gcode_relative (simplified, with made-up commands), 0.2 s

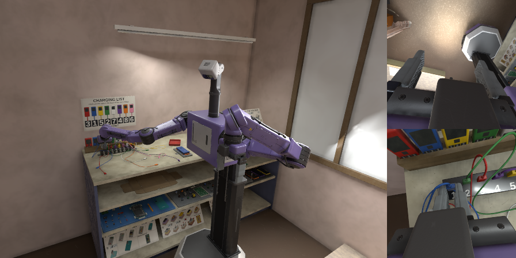R 545 -700 80, 2 -65 -76, -100 0 -2, 15. L 308 463 349, 0 0 -100, 0 -100 0, 94. Base. Camera 827 1034 753, -50 -81 -30, -85 52 4

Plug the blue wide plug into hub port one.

T1 G91 G1 X0.4 Y-6.4 Z-5.1 A0.0 B0.0 C0.0 S0.0
